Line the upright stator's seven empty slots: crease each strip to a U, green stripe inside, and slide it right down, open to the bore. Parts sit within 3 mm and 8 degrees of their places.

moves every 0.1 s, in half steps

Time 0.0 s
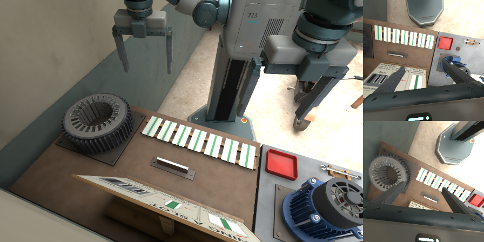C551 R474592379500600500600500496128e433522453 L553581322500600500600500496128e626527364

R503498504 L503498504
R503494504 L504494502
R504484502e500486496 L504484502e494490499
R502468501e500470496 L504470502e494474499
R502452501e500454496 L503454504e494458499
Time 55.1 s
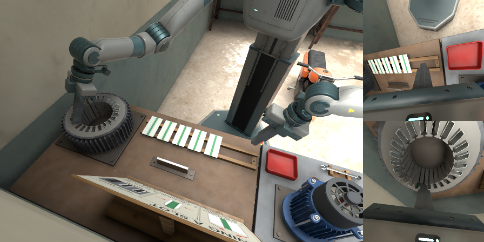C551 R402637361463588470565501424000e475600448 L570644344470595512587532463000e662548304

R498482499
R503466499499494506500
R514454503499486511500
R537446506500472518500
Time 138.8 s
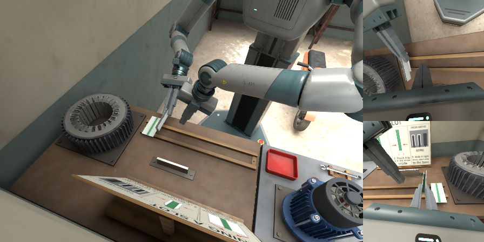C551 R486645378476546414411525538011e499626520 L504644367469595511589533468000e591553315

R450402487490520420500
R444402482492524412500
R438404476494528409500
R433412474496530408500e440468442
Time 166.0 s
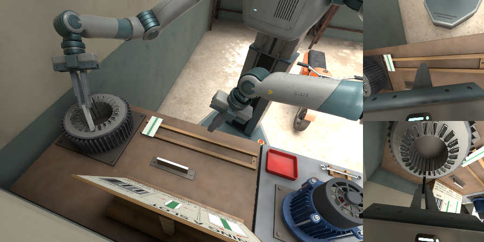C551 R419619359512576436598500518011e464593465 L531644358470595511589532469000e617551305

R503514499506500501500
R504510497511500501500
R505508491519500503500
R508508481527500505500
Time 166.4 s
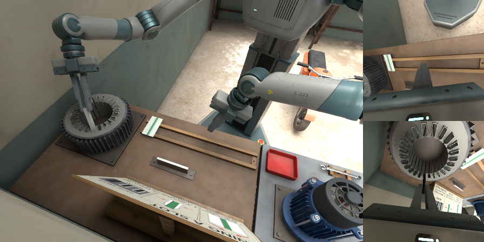C551 R419621359511580441598500518011e464592462 L531644358470595511589532469000e617551305

R509510475535500507500
R509520473537500508500
R507528474535502507500
R507542483524500506500
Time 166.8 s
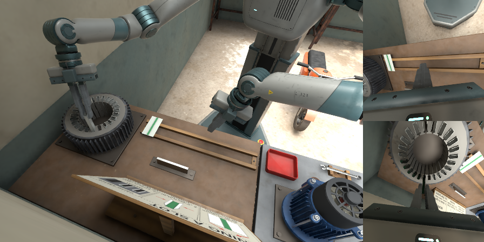C551 R420625354508591459598500518011e464583450 L531644358470595511589532469000e617551305

R506550489514500503500
R504554497
R502546501499502502500
R501534503496502500500
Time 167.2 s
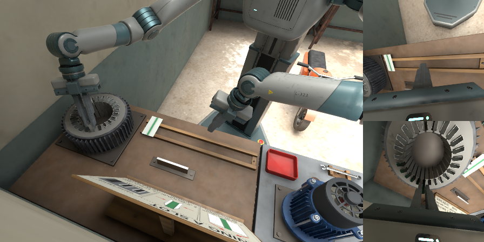C551 R420633353507592463598500518011e466583446 L531644358470595511589532469000e617551305

R502522501
R502510501496500500500
hold
hold
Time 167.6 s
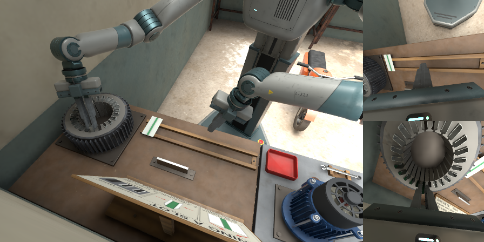C551 R420637353507591460598500518011e467586447 L531644358470595511589532469000e617551305

hold
R501496503500500500506
hold
hold
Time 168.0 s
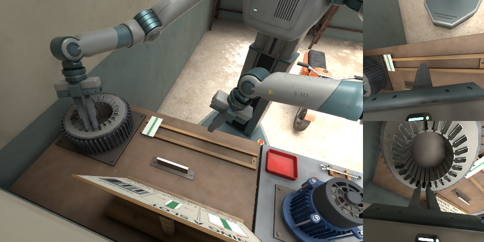C551 R420637353507591460598500518017e467586447 L531644358470595511589532469000e617551305

R504498502
R504496502
R504494502
R502490501
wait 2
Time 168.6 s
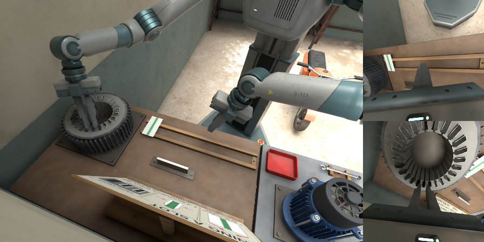C551 R420636353507591460598500518017e466585447 L531644358470595511589532469000e617551305

hold
R503494504500500500483
R504492505
R503494511
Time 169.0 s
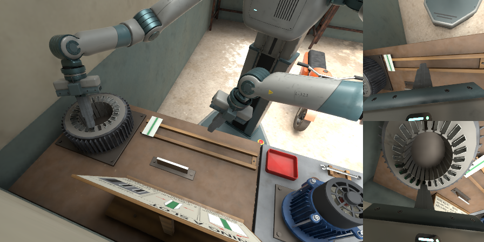C551 R420635353507591460598500518000e466585447 L531644358470595511589532469000e617551305

R502500514
R500510513
R501518507
R504516500
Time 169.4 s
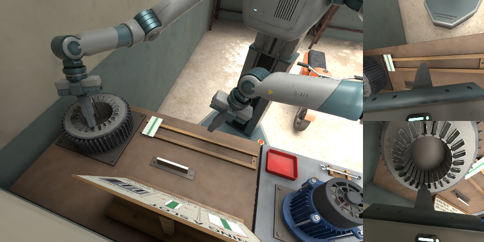C551 R420637355507591460598500518000e466586449 L531644358470595511589532469000e617551305

R505508496
R505502496
hold
hold
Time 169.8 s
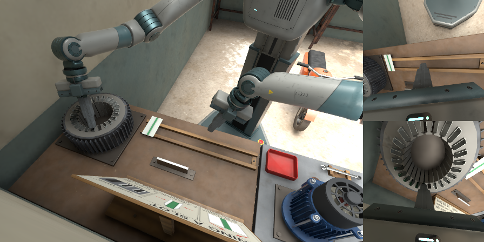C551 R420637354507591460598500518000e467586448 L531644358470595511589532469000e617551305

hold
R504494500
R504486500500498500500
R509470500496490503500
R514456503492482507500
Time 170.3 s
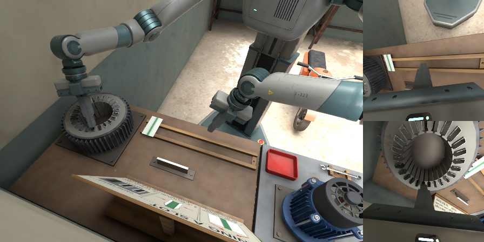C551 R420636353508591460598500519000e466586448 L531644358470595511589532469000e617551305

R531448510485466512500
R551448515479452518500
R571456524474438525500
R588466535467428532500
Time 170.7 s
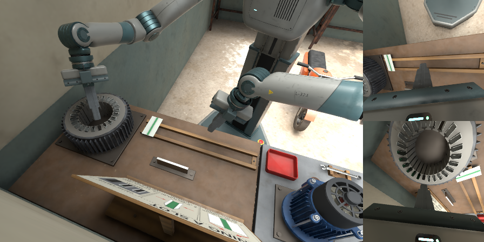C551 R429627356510587451587516546000e465591457 L531644358470595511589532469000e617551305

R597480548463420540500
R601490557462418546510
R599500565462418550509
R594508570462420555509
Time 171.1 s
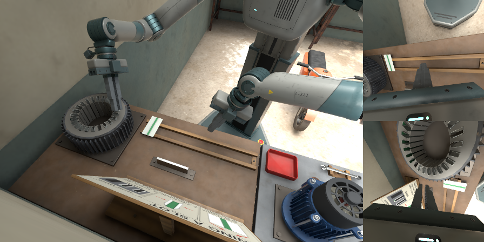C551 R445626366513578439549548572009e467601478 L531644358470595511589532469000e617551305

R587518575461424561500
R583526575461428565509e538542642
R579532578463434571500e545536643
R575538576465438576512e550526641 L496498503500500500510
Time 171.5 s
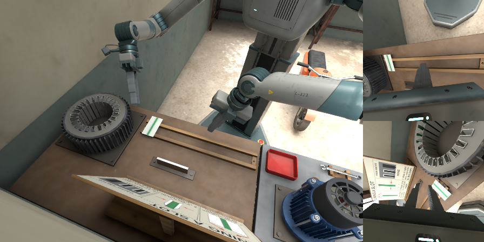C551 R459630378511568428494573568041e472608503 L531644358470595511589532469000e617551305

R567546574466444582500e554516639 L470498509499500497507
R563552569469450585512 L434500518497500494510
R558562562472456592500 L380504532494500490500
R551566554478464594507 L335506542494502486511e312498578
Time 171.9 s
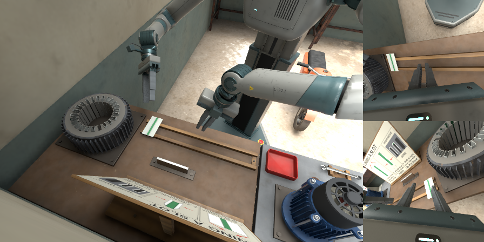C551 R469640390501558418440565546060e482610526 L518645361473596509591528468024e606551308

R545570539484472595500 L312512548493502483500e294502604
R539570529488480591500 L312516548491500479508
R534568513495488583500 L335524544491500479500
R527562501499494576500e589558502 L361530538490500477500
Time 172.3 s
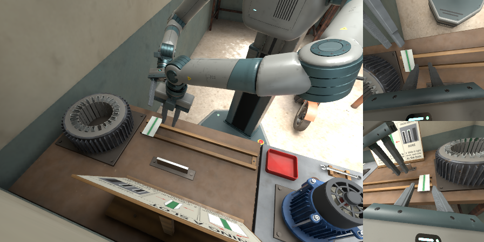C551 R475652394483548414410527533060e496617536 L487648369487599505593514467032e572553327

R517552489503498563500e567550483 L400534527491500479500
R509544482504500549500e551540477 L433538517491500482500
R501530480504500531500e535532473 L464534508492500485500
R499518484e518522478 L486526502494500490500
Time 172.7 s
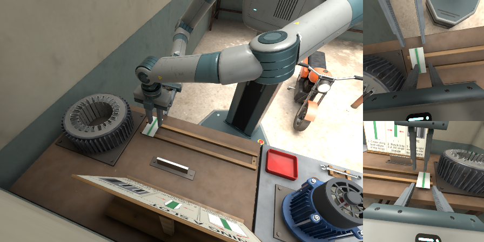C551 R476659392471543415406501533060e507625534 L475655372499600502594502466032e555559348

R498508487e504510484 L498514499
R500504491e498504487 L503506499496500498500
Re496502491
R501500498
